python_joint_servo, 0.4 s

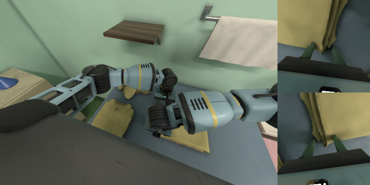R joints 116 7 -115 116 -105 78 111, 345 -20 18, 12 -13 -98, 2 -99 14, 58. L joints 99 9 -89 75 85 -81 -115, 502 -18 18, -13 -13 -98, -1 99 -13, 58. Torso joints 419. Base. Head 20 52. Camera 178 26 520, 58 21 -78, 35 -94 0
right.servo_j([2.026, 0.127, -1.999, 2.031, -1.825, 1.354, 1.931])
right.gripper.move(0.058)
left.servo_j([1.727, 0.165, -1.545, 1.314, 1.479, -1.412, -2.005])
left.gripper.move(0.058)
torso.move(0.419)
base.move(0.000, 0.000, 0.000)
head.move(0.353, 0.900)

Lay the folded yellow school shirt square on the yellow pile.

right.servo_j([2.022, 0.141, -2.003, 2.039, -1.833, 1.346, 1.937])
right.gripper.move(0.041)
left.servo_j([1.724, 0.158, -1.546, 1.306, 1.476, -1.408, -2.005])
left.gripper.move(0.041)
head.move(0.351, 0.898)
